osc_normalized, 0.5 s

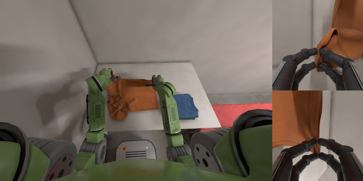R 554 -172 178, 77 0 -64, 64 0 77, 1, tips 18 -8 144, 18 8 144, -18 9 145, -18 -7 144. L 554 155 261, 77 0 -64, -64 1 -77, 0, tips 19 8 144, 18 -7 144, -18 -9 146, -18 7 144. Base. Head -3 58. Camera 100 -4 776, 53 -3 -85, -5 -100 0

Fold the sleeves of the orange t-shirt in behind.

[-0.193, -0.005, -0.003, 0.000, 0.000, 0.000, 1.00, 0.000, 0.000, 0.000, 0.000, 0.000, 0.000, 0.000, 0.000, 0.000, 0.000, 0.000, 0.000, -0.192, 0.004, 0.000, 0.000, 0.000, 0.000, 1.00, 0.000, 0.000, 0.000, 0.000, 0.000, 0.000, 0.000, 0.000, 0.000, 0.000, 0.000, 0.000, 0.195, 0.000, 0.002, 0.000, 0.000]
